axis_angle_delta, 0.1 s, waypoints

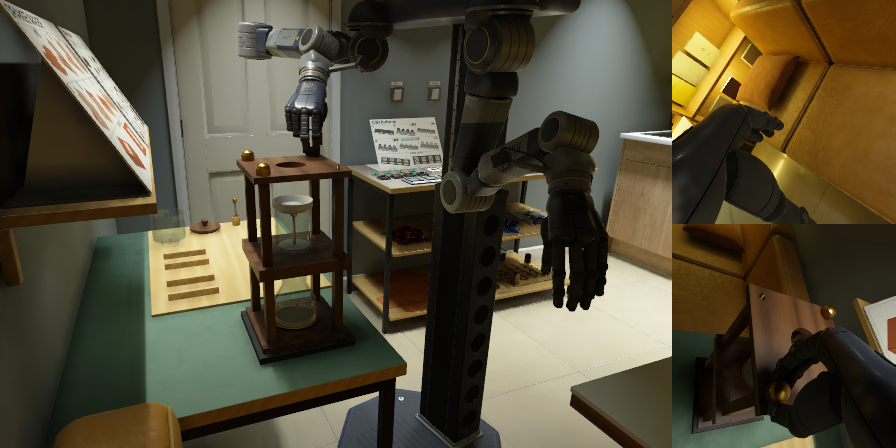R 361 -8 382, 0 -1 -100, 69 73 -1, 18, tips 13 30 124, 24 62 125, 6 63 125, -10 40 61, -21 40 56. L 223 481 237, 0 0 -100, -70 -72 0, 96, tips 15 12 123, 21 -106 124, 4 -106 125, -13 -107 122, -28 -104 102. Base. Camera 853 857 547, -51 -80 -32, -85 53 0

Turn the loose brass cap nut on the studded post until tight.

right position: 0.0 0.1 0.2; rotation: 0.00 0.00 -1.00 22.5; gripper: 0.2; thumb: 0.5 2.2 -0.8; index: -0.2 -1.2 -0.4; middle: -0.1 -1.0 -0.5; ring: 0.0 0.0 -0.3; little: 0.0 0.1 -0.2
left position: 0.0 0.1 0.0; rotation: 0.26 0.96 0.06 0.3
base: 0.0 0.0 0.0
